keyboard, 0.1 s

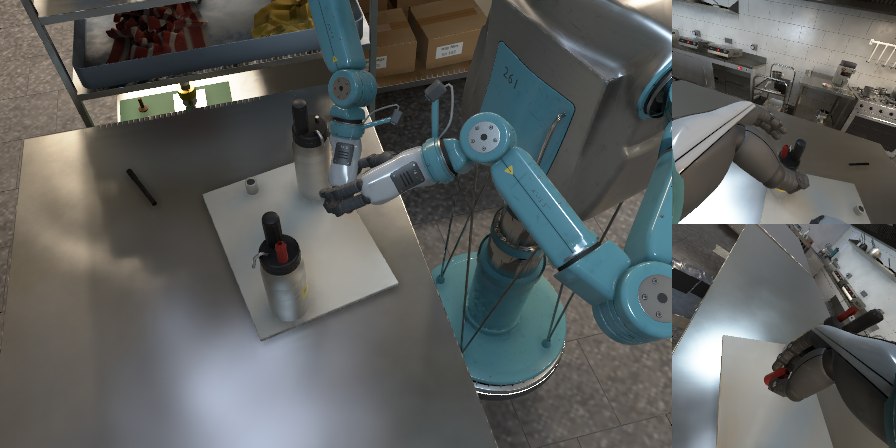R -9 914 720, 0 100 0, -27 0 -96, 10, tips 15 31 124, 24 57 125, 6 56 126. L -7 687 584, -59 62 52, 66 0 75, 70, tips 15 -4 124, 21 -89 125, 4 -89 125. Base. Camera 1888, -3 81 59, 100 3 0

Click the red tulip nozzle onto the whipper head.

R> r7 w8 q3 x10 middle 0 -1 -1
